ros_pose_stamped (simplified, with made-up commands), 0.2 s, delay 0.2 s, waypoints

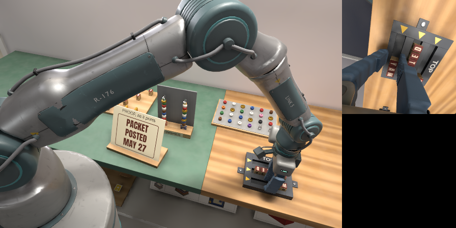R 208 -617 30, 1 1 -100, 96 -28 1, 27. Base. Camera -249 -298 686, 76 0 -65, 2 -100 2
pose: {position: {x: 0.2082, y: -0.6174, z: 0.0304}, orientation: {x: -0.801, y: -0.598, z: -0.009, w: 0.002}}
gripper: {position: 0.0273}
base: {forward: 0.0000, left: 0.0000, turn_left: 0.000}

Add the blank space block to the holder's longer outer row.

pose: {position: {x: 0.2101, y: -0.6175, z: 0.0302}, orientation: {x: -0.801, y: -0.598, z: -0.010, w: -0.002}}
gripper: {position: 0.0261}
base: {forward: 0.0004, left: -0.0006, turn_left: 0.000}
